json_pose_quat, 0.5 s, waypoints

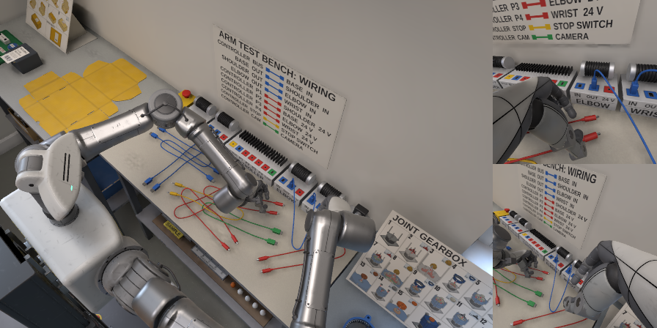R 522 -421 1123, -13 32 -94, 93 37 0, 13, tips 15 30 134, 16 71 135, 7 47 80, -11 43 71. L 597 -189 869, 27 -40 -87, -83 -55 -1, 11, tips 16 -31 123, 18 -70 124, 6 -47 80, -11 -44 71. Base. Camera 8 -637 2058, 45 41 -79, 68 -73 0
{"right": {"position": [0.522, -0.421, 1.123], "rotation": [0.144, -0.552, -0.815, -0.099], "gripper": 0.013, "thumb": [0.015, 0.030, 0.134], "index": [0.016, 0.071, 0.135], "middle": [0.007, 0.047, 0.080], "ring": [-0.011, 0.043, 0.071]}, "left": {"position": [0.597, -0.189, 0.869], "rotation": [0.115, 0.853, -0.458, 0.222], "gripper": 0.011, "thumb": [0.016, -0.031, 0.123], "index": [0.018, -0.070, 0.124], "middle": [0.006, -0.047, 0.080], "ring": [-0.011, -0.044, 0.071]}, "base": [0.000, 0.000, 0.000]}

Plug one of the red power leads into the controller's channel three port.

{"right": {"ring": [-0.011, 0.044, 0.071]}, "left": {"position": [0.612, -0.208, 0.802], "rotation": [0.117, 0.850, -0.461, 0.225], "thumb": [0.017, -0.031, 0.123], "middle": [0.006, -0.047, 0.081]}}
